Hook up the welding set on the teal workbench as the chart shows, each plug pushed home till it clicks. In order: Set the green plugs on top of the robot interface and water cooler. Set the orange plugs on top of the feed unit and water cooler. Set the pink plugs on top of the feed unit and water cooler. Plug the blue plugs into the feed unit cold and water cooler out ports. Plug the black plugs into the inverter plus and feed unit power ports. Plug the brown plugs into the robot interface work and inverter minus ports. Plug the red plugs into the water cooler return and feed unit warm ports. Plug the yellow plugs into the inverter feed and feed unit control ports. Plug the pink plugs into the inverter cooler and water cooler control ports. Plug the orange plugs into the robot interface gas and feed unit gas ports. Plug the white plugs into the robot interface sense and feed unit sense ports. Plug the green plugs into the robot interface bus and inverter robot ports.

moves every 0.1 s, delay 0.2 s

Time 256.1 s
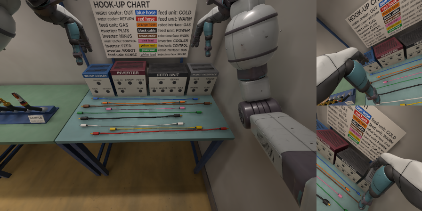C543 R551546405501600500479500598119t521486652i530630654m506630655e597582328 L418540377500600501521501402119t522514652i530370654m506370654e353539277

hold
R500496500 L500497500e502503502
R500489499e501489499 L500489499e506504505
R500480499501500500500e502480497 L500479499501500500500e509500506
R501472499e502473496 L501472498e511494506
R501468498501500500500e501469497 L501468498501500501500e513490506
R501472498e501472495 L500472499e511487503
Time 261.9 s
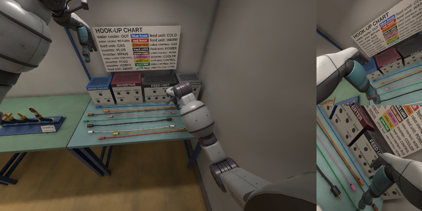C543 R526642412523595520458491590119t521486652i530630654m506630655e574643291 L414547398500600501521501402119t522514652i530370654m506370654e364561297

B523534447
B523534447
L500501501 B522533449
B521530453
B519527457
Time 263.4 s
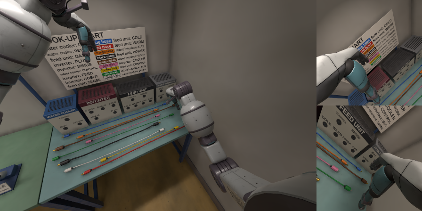C543 R526642412523595520458491590119t521486652i530630654m506630655e574643291 L414547398500600501521501402119t522514652i530370654m506370654e364561297

hold
hold
hold
Lm500501500
Li498500500m500515501
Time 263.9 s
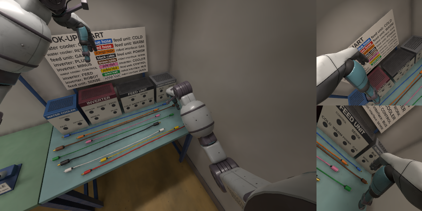C543 R526642412523595520458491590119t521486652i530630654m506630655e574643291 L414547398500600501521501402119t522514652i530370654m506370654e365561297

Li495500500m500553484
Li493500499m502569455
Li494500499m503550447
Lm502520463
hold
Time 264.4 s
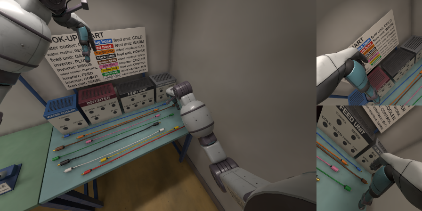C543 R526642412523595520458491590119t521486652i530630654m506630655e574643291 L414547398500600501521501402095t522514652i525371653m506426635e365561297

Lm500502492
Lm500500494
hold
hold
hold
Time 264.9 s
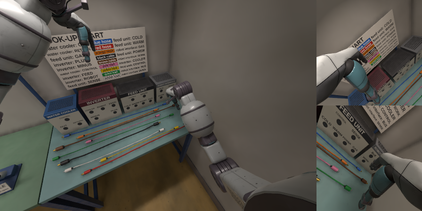C543 R526642412523595520458491590119t521486652i530630654m506630655e574643291 L414547398500600501521501402085t522514652i522371653m508446594e365561297

hold
Rm500499500
Ri498500500m500485501
Ri495500500m500447484
Ri493500499m502431455
Ri494500499m503449447
Rm502480463
hold
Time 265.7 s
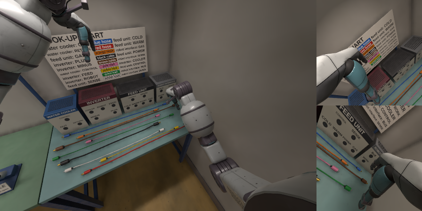C543 R526642412523595520458491590094t521486652i525629653m506574635e574643291 L414547398500600501521501402085t522514652i522371653m508446593e365561297

Rm500499493
Rm500500494
hold
hold
hold
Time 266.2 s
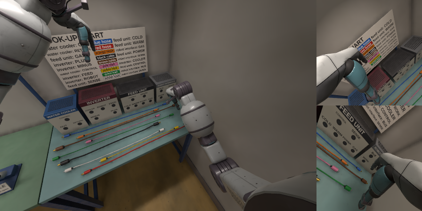C543 R526642412523595520458491590085t521486652i522629653m508554595e574643291 L414547398500600501521501402085t522514652i522371653m508446593e365561297

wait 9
Rt500503501i500490502 L492500492500499502500t500497501i500510502
Rt500507501i500486502 L483500483500497503500t500493501i500514502
Rt500509501i500485501 L473500473500496504500t500491501i500515501e478498477
Rt500510500i500489500 L466499465500497505500t500490500i500511500e467488466
Rt500510500i500490500 L463499462499497505500t500490500i500510500e465486461
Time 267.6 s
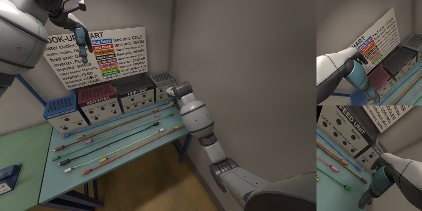C543 R526642412523595520458491590080t522488652i522623654m508554593e574643291 L412547396498600501522501402080t522512652i522377654m508446593e362561294

Rt500510500i500490496 L463499462499496504500t500490500i500510496e471492462
R501500500t500510500i501490490 L464501463499496504500t500490500i501510490
Rt500509499i502490485 L464504464499496505500t500491499i502509485
R501503500t500510494i502491486 L465508464499497504500t500490494i502509486
R500503500t502511486i502492492 L465511463499497503500t501489486i502509492
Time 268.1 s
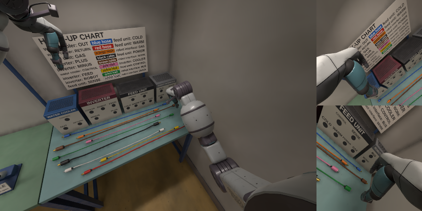C543 R526641412523595520458491590050t522506653i522600649m508554593e574643291 L391547375489599501529504404050t522494653i522400649m508446593e346557274

R500503500t502511482i501491497 L464514463499497503500t502489482i502509497
R500503500t501509487i501491499 L465517465499497504500t501491487i501509499
R500503500t500508494 L467520466499497504500t501492494e483494446
R500504500t500509498 L468523467499497503500t500491498i500504500e484491442
R500505500t500508499i500498500 L468525468499497503500t500492499
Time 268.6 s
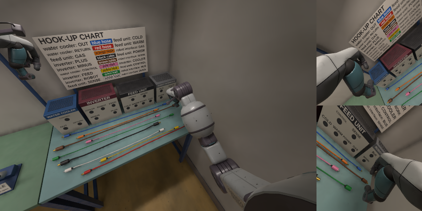C543 R527643412523595520458491590025t524524635i525585636m508554593e575643290 L371553355481598499534506406025t524476635i525415636m508446593e334558249

R500507500t500503500i500499500 L469529469499497503500t500497500i500501500
R500506501500499500500t500502500 L471531471500497504500t500498500
R501507500t500502500 L474535473500497504500t500498500
R501509499t501501499i501497499 L479541478500498503500t500499499i500503499
R500509500i500499500 L483545483500498502500i500500499
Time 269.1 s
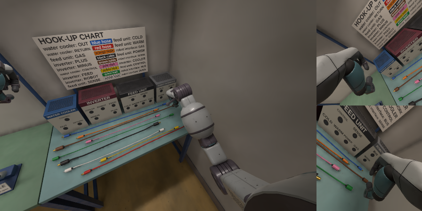C543 R527645412523595520458491590014t524533633i526581635m508554593e575643289 L355566340475597497539507408014t524467633i526419636m508446593e328551217

R500511500t500501500 L486549487500498502500t500499500i500499500
R500511500i500501500 L489550490
R500511500i500501500 L491551491500500501500
R500510500 L492551492
R500511500 L493552493
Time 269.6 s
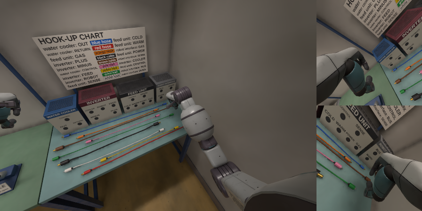C543 R527651412523595520457491590011t524535633i526580635m508554593e575645287 L345593329470595496542509410012t524465633i526419635m508446593e328544200

R500511500 L494552494501499500500
R500512500 L495552495
R500512500 L495552496
R500511499 L496552496
R500511499 L496553495
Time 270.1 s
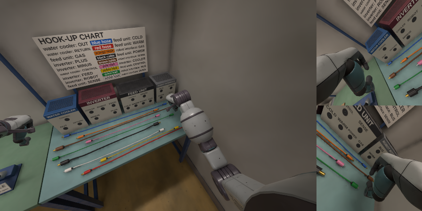C543 R527657412523595520457491590011t524535633i526581635m508554593e575646285 L341621326470595496543509410012t524465633i526419635m508446593e328545198

R500511500 L496553496
R500511500 L496551497
R500509500 L497545497
R501508500 L498538498
R501506500 L499529499
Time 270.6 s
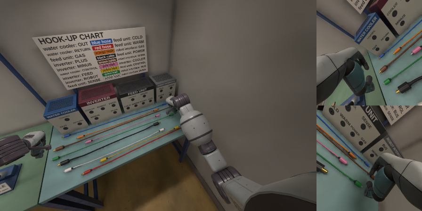C543 R527662412523595520457491590011t524535633i526581635m508554593e575647282 L339647324470595495543509410012t524465633i526419635m508446593e329556202

R501505499 L500520499
L500511499
R500501500
hold
hold
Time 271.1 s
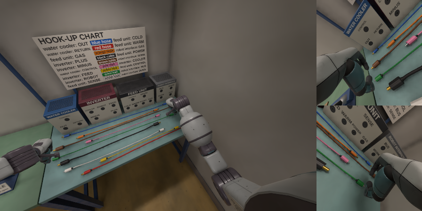C543 R527666412523595520457491590011t524535633i526581635m508554593e576647281 L338664323470595496543509410012t524465633i526419635m508446593e330563203

R497510498500500499500 L500508499
R494519496 L499518499499499500500
R494526496 L499525498
R496524499500500500500 L500525500e503513506
R498522500 L500522500e503512506
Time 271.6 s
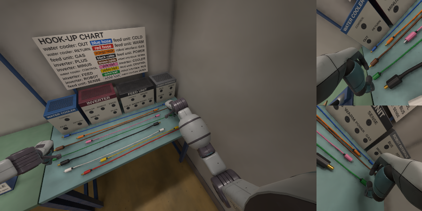C543 R526671411524595520457492590011t524536633i526581635m508554593e574648280 L337669323470595495544509410012t524465633i526419635m508446593e330565204

R499516500 L500516500e502509504
R500512499 L500511499
R500506500t500501500i500498500 L500506500
R500503500t500504500i500495500 L503503501
Rt500504500 L506503502
